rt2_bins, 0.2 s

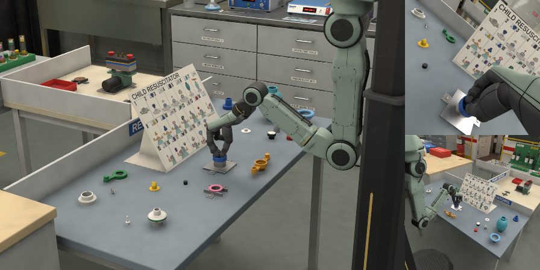R 462 142 58, 1 0 -100, 97 26 0, 0, tips 19 47 148, 30 65 149, 8 66 149, -14 48 79. Base. Camera -915 1670 994, 64 -67 -39, -73 -69 -2

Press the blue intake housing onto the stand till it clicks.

0 128 127 123 128 128 128 249 128 128 128 129 129 128 129 129 129 128 128 128 128 128 128
